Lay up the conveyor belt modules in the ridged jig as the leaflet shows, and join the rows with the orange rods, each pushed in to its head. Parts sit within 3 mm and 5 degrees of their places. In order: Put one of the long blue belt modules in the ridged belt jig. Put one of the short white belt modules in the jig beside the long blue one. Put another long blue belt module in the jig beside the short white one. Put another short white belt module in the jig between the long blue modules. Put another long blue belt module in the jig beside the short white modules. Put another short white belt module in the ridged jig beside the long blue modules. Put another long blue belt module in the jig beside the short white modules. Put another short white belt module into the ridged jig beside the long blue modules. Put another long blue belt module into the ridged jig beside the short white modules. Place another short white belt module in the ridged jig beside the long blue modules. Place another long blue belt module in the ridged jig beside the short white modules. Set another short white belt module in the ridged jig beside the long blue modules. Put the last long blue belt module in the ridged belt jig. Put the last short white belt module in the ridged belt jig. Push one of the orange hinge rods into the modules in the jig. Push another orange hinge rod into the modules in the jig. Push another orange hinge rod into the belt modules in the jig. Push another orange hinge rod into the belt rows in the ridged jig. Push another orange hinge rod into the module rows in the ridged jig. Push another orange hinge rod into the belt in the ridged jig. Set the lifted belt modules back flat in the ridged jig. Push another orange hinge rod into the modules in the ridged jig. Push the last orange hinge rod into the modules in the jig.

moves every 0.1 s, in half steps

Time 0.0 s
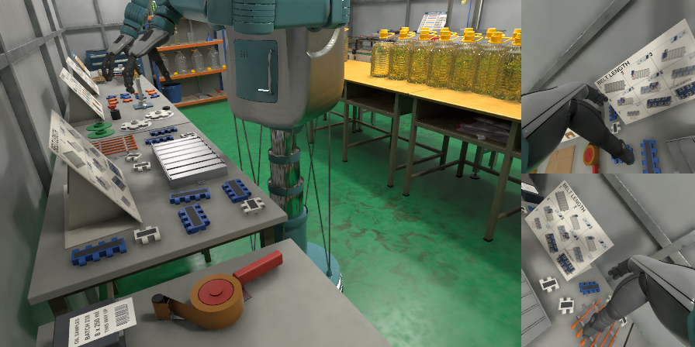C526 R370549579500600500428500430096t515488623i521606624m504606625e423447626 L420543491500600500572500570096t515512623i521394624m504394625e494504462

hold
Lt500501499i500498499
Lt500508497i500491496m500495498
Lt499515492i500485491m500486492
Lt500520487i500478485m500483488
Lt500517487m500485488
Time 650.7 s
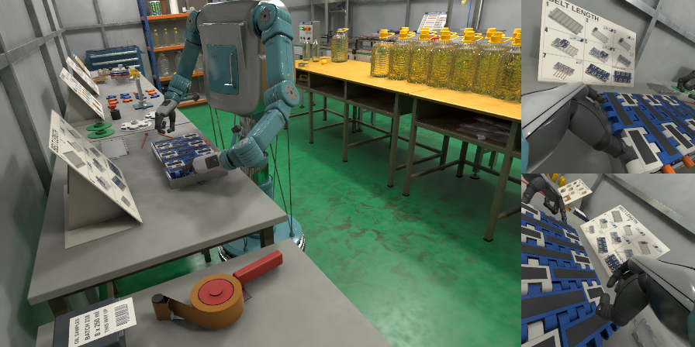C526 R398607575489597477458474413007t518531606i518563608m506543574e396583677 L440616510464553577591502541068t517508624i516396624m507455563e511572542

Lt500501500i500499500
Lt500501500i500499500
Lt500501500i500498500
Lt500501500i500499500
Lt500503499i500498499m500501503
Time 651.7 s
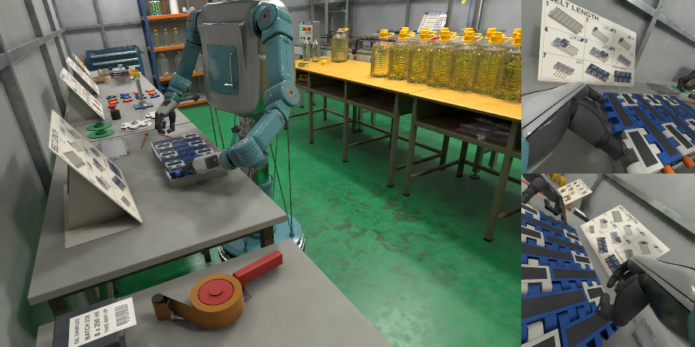C526 R398607575489597477458474413007t518531606i518563608m506543574e396583677 L440616510464553577591502541072t516513623i516396624m507456571e511572542

hold
Lm500500502
Lt499499501i500499500
hold
Lt500498500
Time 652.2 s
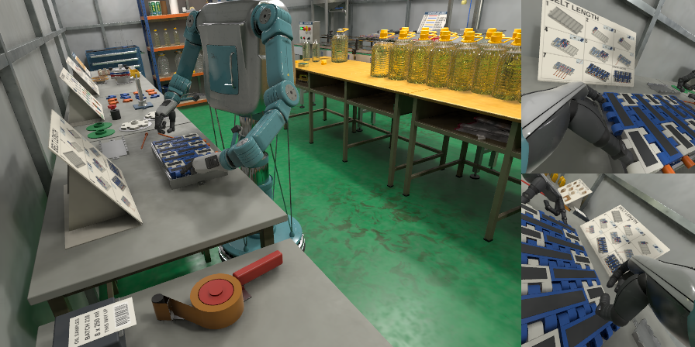C526 R398607575489597477458474413007t518531606i518563608m506543574e396583677 L440616510464553577591502541072t515513623i515394624m507457574e511572542

Lt500498500
hold
hold
Lt500499501
hold
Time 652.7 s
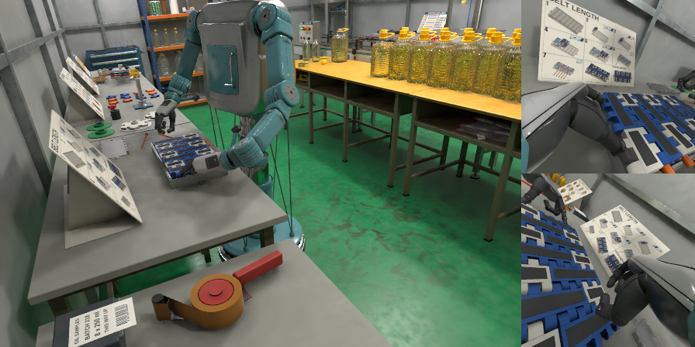C526 R398607575489597477458474413007t518531606i518563608m506543574e396583677 L440616510464553577591502541072t514512623i515394624m507457574e511572542

hold
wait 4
Lt500499500
Lt501499500
hold
hold
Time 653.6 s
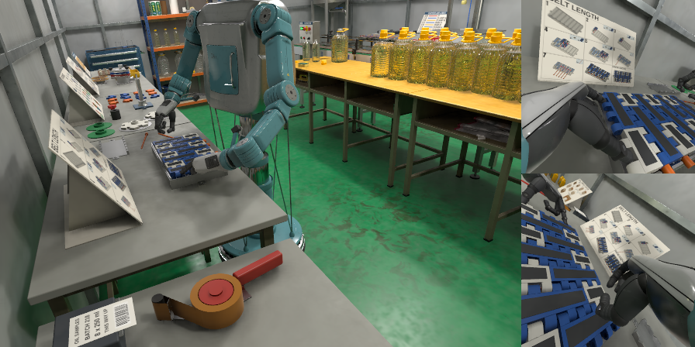C526 R398607575489597477458474413007t518531606i518563608m506543574e396583677 L440616510464553577591502541072t515512623i515394624m507457574e511572542

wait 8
Lt500500499
Lt500499499
hold
Lt500497501
Lt500496501
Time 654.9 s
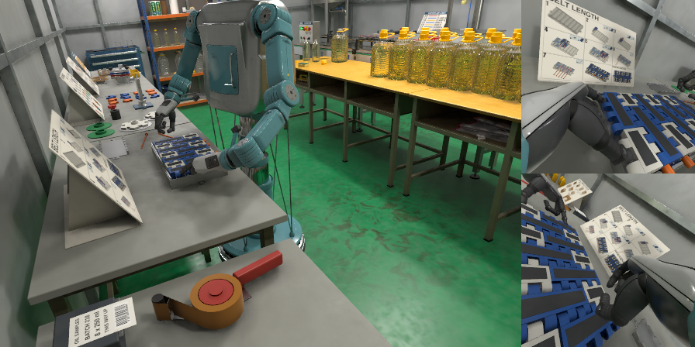C526 R398607575489597477458474413007t518531606i518563608m506543574e396583677 L440616510464553577591502541071t515511622i515394624m507457574e511572542

Lt500495502
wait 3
Lt500498500
Li500501501
hold
hold
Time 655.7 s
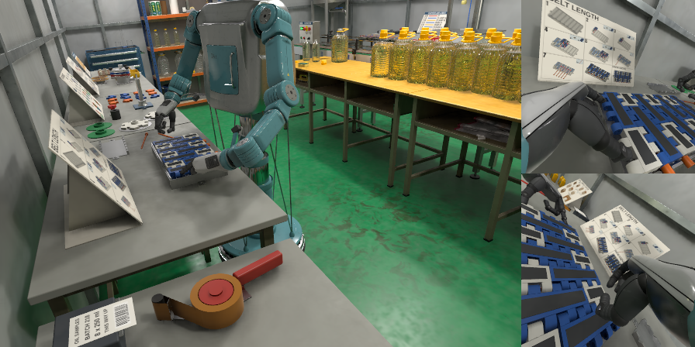C526 R398607575489597477458474413007t518531606i518563608m506543574e396583677 L440616510464553577591502541070t515510623i515395624m507457574e511572542

Lt500498501
Lt500497501
hold
L499504498499500498500t500497500i500501500
L500506496500500496500
L503504492
L505502491
L505500487
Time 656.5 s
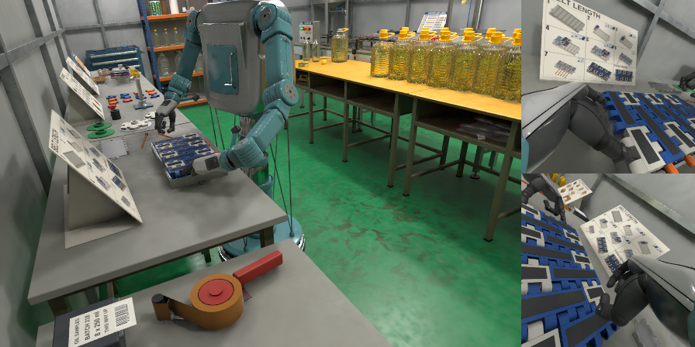C526 R398607575489597477458474413007t518531606i518563608m506543574e396583677 L441617509465554577591501541069t516510623i516396624m507457574e510571541

L506496484
L508492483i499498499
L509488485t500503501i500496499
L507480486t500505500
L505474487
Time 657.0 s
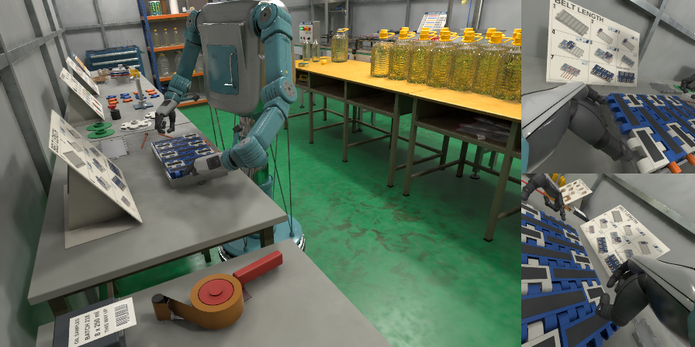C526 R398607575489597477458474413007t518531606i518563608m506543574e396583677 L443615505465554577591500541067t515509623i515398625m507457574e509568538

L502466490
L502460495
L502460499i500499500
L501464502
L500470500
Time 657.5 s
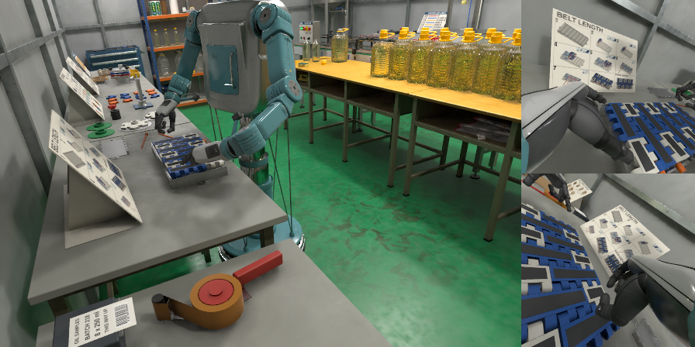C526 R398607575489597477458474413007t518531606i518563608m506543574e396583677 L443605504465554577591500541072t516512623i515395624m507457574e513568538

L500478500
L500488500
hold
hold
hold
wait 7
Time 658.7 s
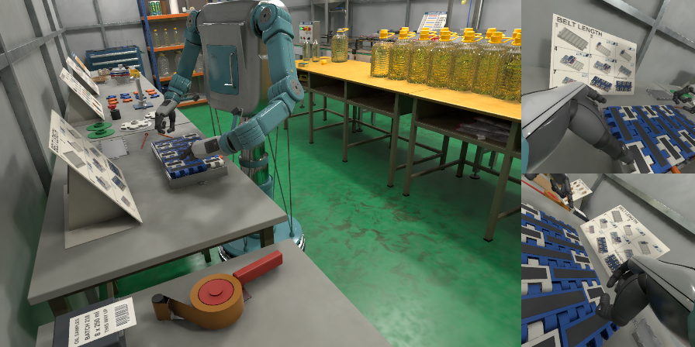C526 R398607575489597477458474413007t518531606i518563608m506543574e396583677 L443602503465554577591500541072t516512623i515395624m507457574e514568538

hold
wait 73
R494500511 L486498504
R486498528 L471496508497500499500
R471498550502506499500 L454492514486498493500
R460498568504514498500 L443488518477494488500
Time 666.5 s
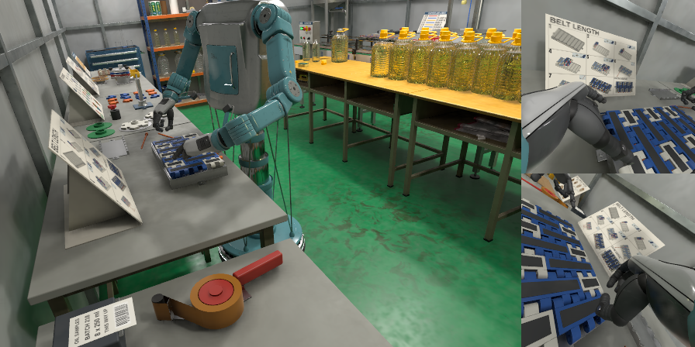C526 R394607582488597478455475414007t518531606i518563608m506543574e395582682 L436601505466560573591500542072t516512623i515395624m507457574e513569539

R453496584507524495500 L440486522472492486500
R449496592508530494500e489486566 L440486522468492486500
R445496594510534493500e489482564 L439486520467492484500
R443496595510536493500e490478563 L439486520466492482500
R444496596509536492500 L439486520466492482500
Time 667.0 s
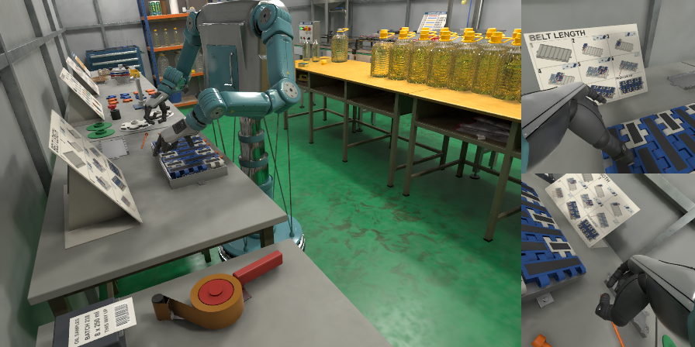C526 R380606607490599488431484429007t518531606i518563608m506543574e392578700 L420598510473583549587500549072t516512623i515395624m507457574e512570540

R444496596508534492500 L442486521468492481500
R443496595507534491500 L442488521468492481500
R443496595507534491500 L440488522468490481500
R444494596507534491500 L439488520468490481500
R446496596507534491500 L439488520469492479500
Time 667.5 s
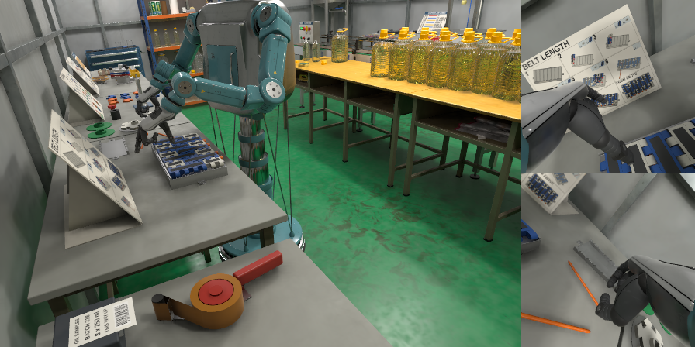C526 R365604634496600496411495454007t518531606i518563608m506543574e390568719 L404595515486597520583500556072t516512623i515395624m507457574e500569540

R451496587505530491500e488442558 L437490521469492479500
R455498576504524494500 L439490520470492480500
R462496562503516497500 L443490518478494484500
R470496550501508497500 L446490517485496491500
R479498537 L457492512494498496500
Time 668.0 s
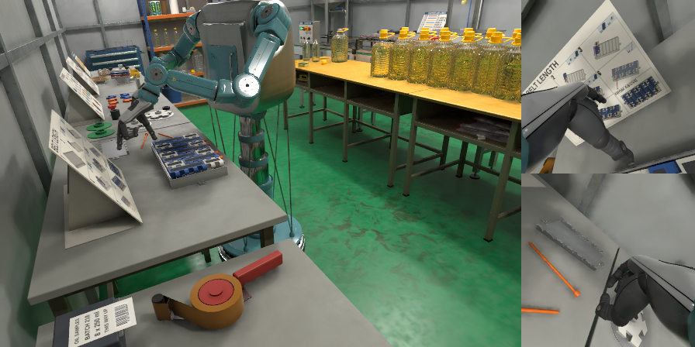C526 R355603651501600498405500468007t518531606i518563608m506543574e388552732 L389593519499600500580500560072t516512623i515395624m507457574e480564543

R487500525 L473496508
R492500512 L486498504
L494500502
R499500503 L496500502
hold
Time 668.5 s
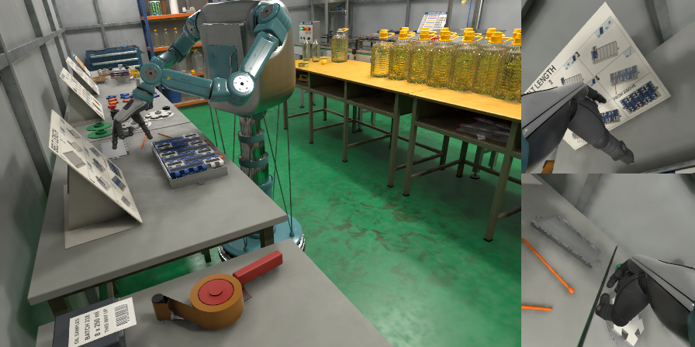C526 R353603654500600498405500468007t518531606i518563608m506543574e388548735 L386592520500600500580500560072t516512623i515395624m507457574e476563544

hold
hold
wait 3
B497500506
B490501519
B481503534
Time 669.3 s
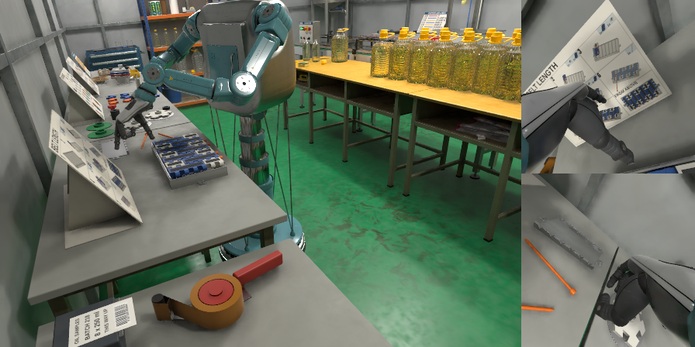C526 R354604653501600498406500467007t518531606i518563608m506543574e388548734 L389592519500600500579500561072t516512623i515395624m507457574e480563545

B473503547
B467503558
B463503566
B461504569
B461504569
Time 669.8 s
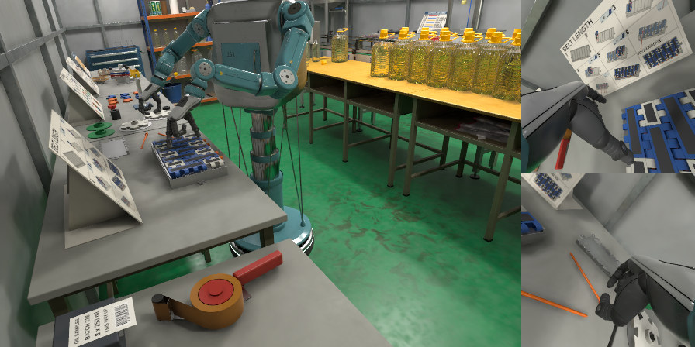C526 R370603636501600498416500446007t518531606i518563608m506543574e384548723 L435592514500600500562500578072t516512623i515395624m507457574e516563560

B463503566
B467502559
L496500500499500498500 B473502549
B481502536
L499502498 B489502521
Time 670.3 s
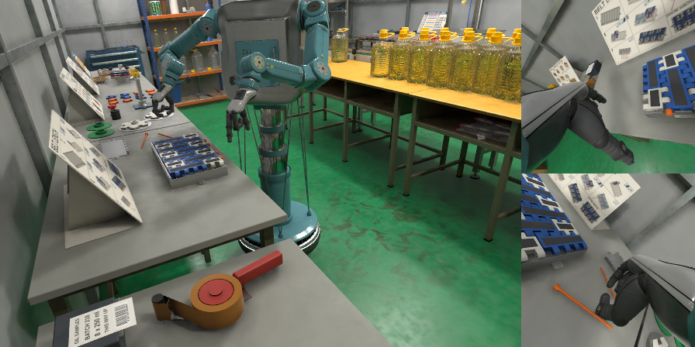C526 R386603625501600498428500430007t518531606i518563608m506543574e382548713 L474592519500600500546500589072t516512623i515395624m507457574e545563581

hold
hold
B500500500
hold
hold
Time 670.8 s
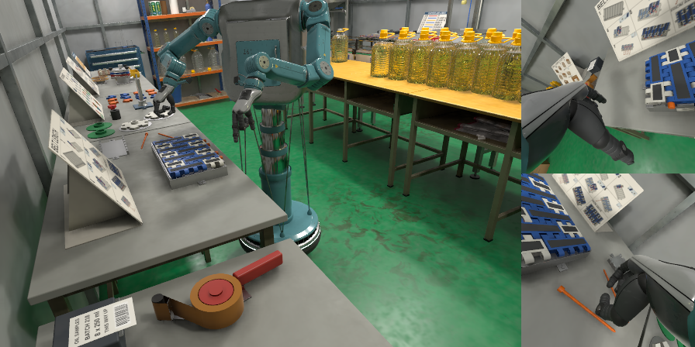C526 R388603624501600498430500428007t518531606i518563608m506543574e382548712 L479592519500600500543500590072t516512623i515395624m507457574e547563582

hold
hold
hold
hold
hold
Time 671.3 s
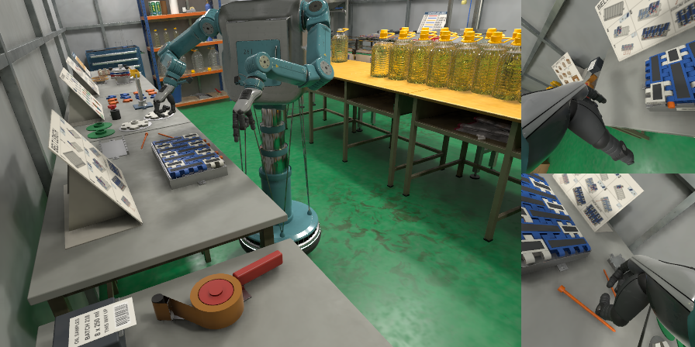C526 R388603624501600498430500428007t518531606i518563608m506543574e382548712 L479592520500600500543500590072t516512623i515395624m507457574e547563582

hold
hold
hold
R500512500
R500528500
R500546500
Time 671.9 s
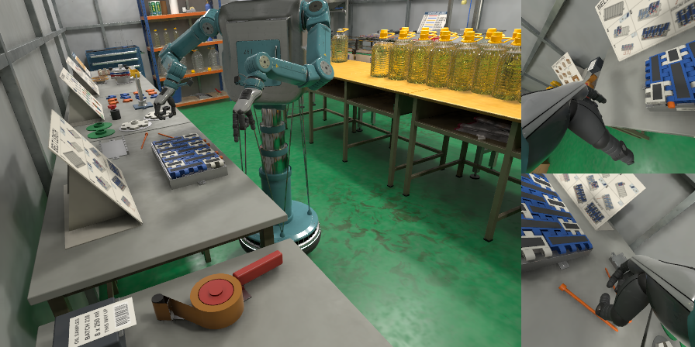C526 R388606624501600499430500429007t518531606i518563608m506543574e383549712 L479592520500600500543500590072t516512623i515395624m507457574e547563582

R503556501
R503556501
R502550499
R502536499500502500500
R500524500
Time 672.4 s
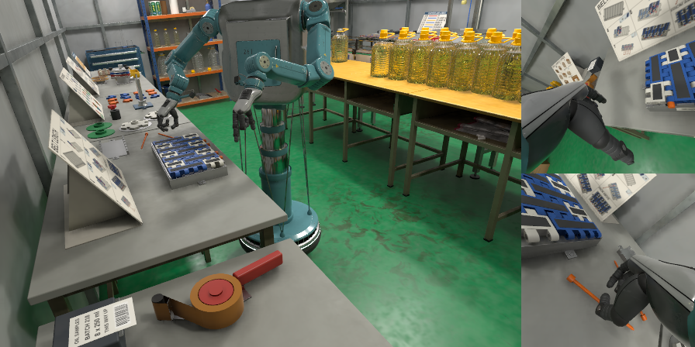C526 R389620624501600499430500429007t518531606i518563608m506543574e388557713 L479592520500600500543500590072t516512623i515395624m507457574e547563582

R500514500
R500506500
hold
hold
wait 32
R500512500
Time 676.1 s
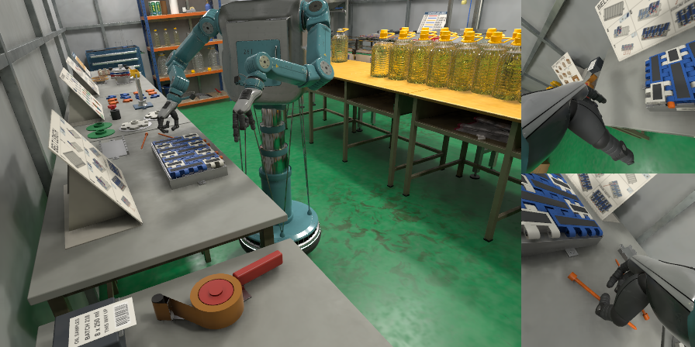C526 R388621624501600499430500429007t518531606i518563608m506543574e389559713 L479592520500600500543500590072t516512623i515395624m507457574e547563582

R501524502
R501528502500498500500
R500526500
R500522500
R500514500
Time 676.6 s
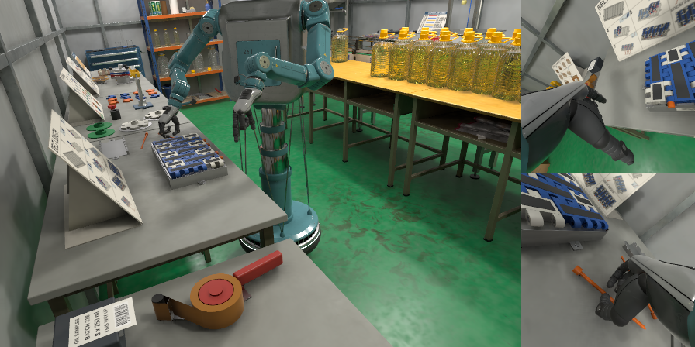C526 R389627624501600499430500428007t518531606i518563608m506543574e392561713 L479592520500600500543500590072t516512623i515395624m507457574e547563582

R500506500
hold
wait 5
R500502500
R500506500
R500508500500502500500
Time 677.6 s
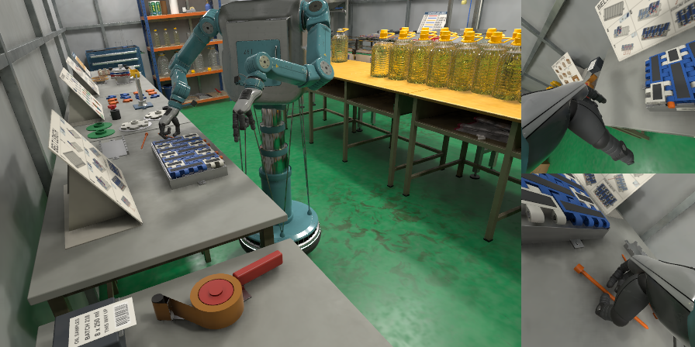C526 R389629624501600499430500428007t518531606i518563608m506543574e392562713 L479592520500600500543500590072t516512623i515395624m507457574e547563582

R499506498
R499506498
R500506500
hold
R500500500i499500500
hold
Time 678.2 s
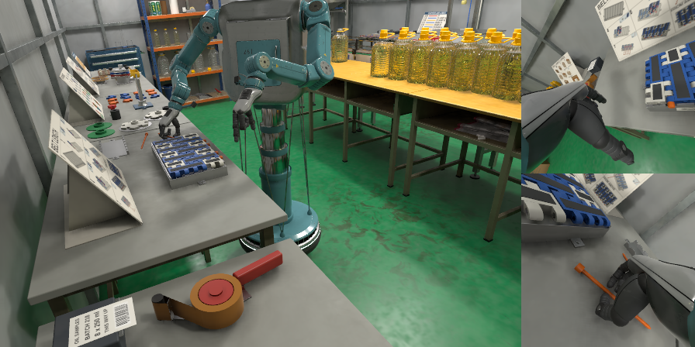C526 R388630624501600499430500429007t518531606i518562607m506543574e393563712 L479592520500600500543500590072t516512623i515395624m507457574e547563582

R500500500
hold
Ri500500501
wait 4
Rt499504500i500496500
R503502501t500505500i501495500
Ri501495500
Ri500495500
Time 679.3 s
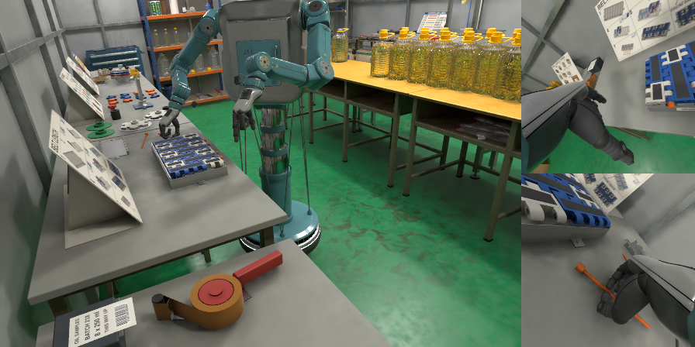C526 R389630624501600499430500429000t518536606i519558608m506543574e393563712 L479592520500600500543500590072t516512623i515395624m507457574e547563582

Ri500495500
Rt500501500i501495500
Rt500497500i500499500
Rt500500499i500499499m500500499
Rm500500497
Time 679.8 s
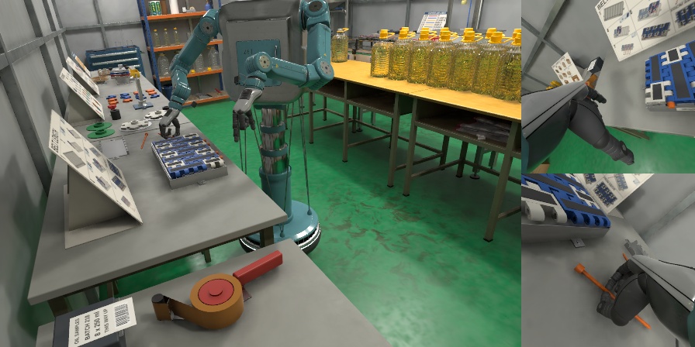C526 R389630624501600499430500429000t518535606i519554607m506543573e393563712 L479592520500600500543500590072t516512623i515395624m507457574e547563582

Rt500502499i500498499
Rm500500497
Rm500500497
hold
Rt500502500
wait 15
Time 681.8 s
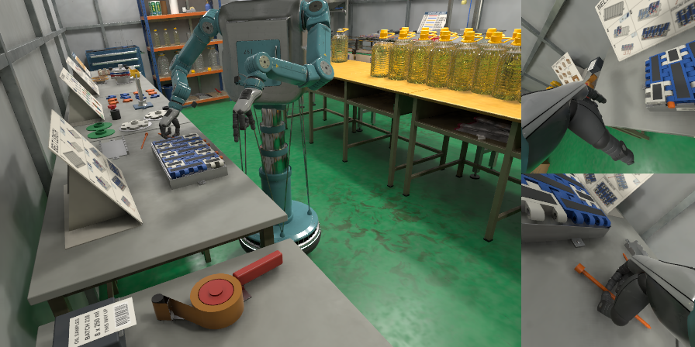C526 R389630624501600499430500429000t518536606i519554607m506543569e393563712 L479592520500600500543500590072t516512623i515395624m507457574e547563582

R498492501
R500482500
R500468500
R500456500
R500452500
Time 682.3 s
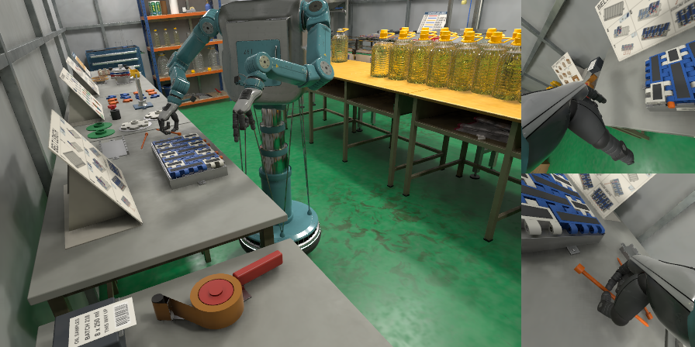C526 R389622624501600499430500429000t518536606i519554607m506543569e391560713 L479592520500600500543500590072t516512623i515395624m507457574e547563582

R500454500
R500464500
R500478500
R500490500
hold
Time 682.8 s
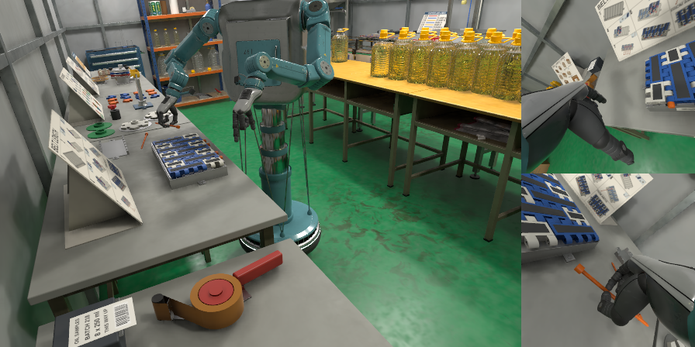C526 R389616624501600499430500429000t518536606i519554607m506543569e388557713 L479592520500600500543500590072t516512623i515395624m507457574e547563582

hold
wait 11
R502486499
R508474494500498500500
R532474477500494500500
R559480461500486500500
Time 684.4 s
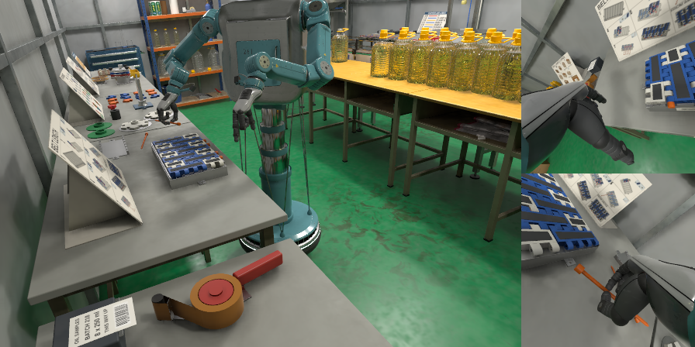C526 R392612622501600499431500428000t518536606i519554607m506543569e388557711 L479592520500600500543500590072t516512623i515395624m507457574e547563582

R578488449500476500500
R586494443501466502500
R590498441501462502500e518544436
R590500441501462502500
R588500442500462500500
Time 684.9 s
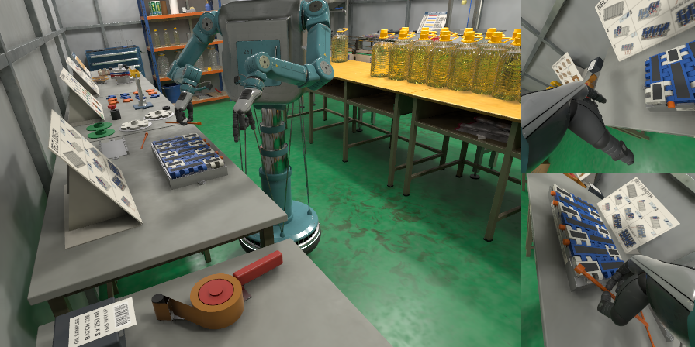C526 R414610607500600500455500411000t518536606i519554607m506543569e393570695 L479592520500600500543500590072t516512623i515395624m507457574e547563582

R589500444500460500500
R589500444500460500500
R588500442500462500500
R588500442500462500500
R588500442498462501500
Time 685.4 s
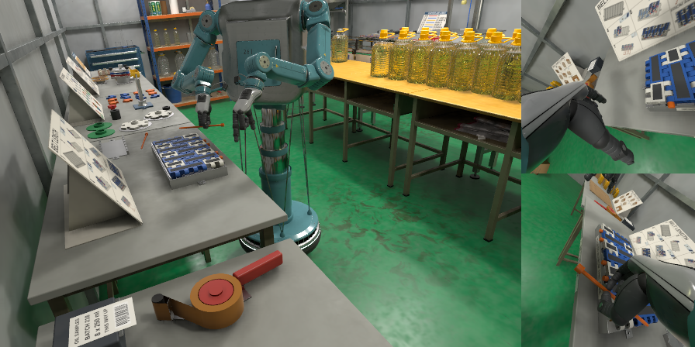C526 R436610593499600500486500401000t518536606i519554607m506543569e402578675 L479592520500600500543500590072t516512623i515395624m507457574e547563582

R589500444498462501500
R589498444500462500500
R589500444500462500500e534494422
R586502443498462501500
R582508447498468501500
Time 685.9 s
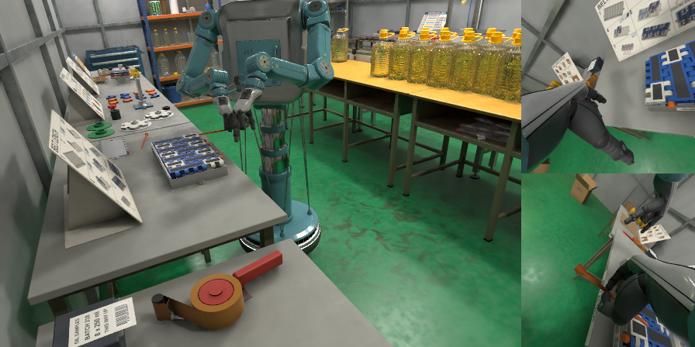C526 R462610576497600499525500403000t518536606i519554607m506543569e412578655 L479592519500600500543500590072t516512623i515395624m507457574e547563582

R571516454498474501500
R551528467499484498500
R529538481499494498500
R512536493
R504528498
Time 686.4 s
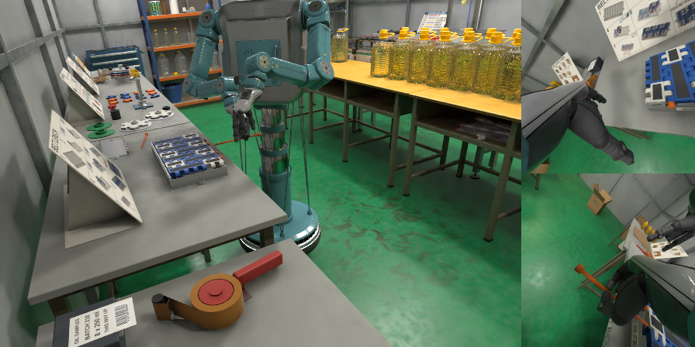C526 R474618568497600499537500407000t518536606i519554607m506543569e420578647 L479592520500600500543500590072t516512623i515395624m507457574e547563582

R500516500
R498508501
hold
hold
R500500500
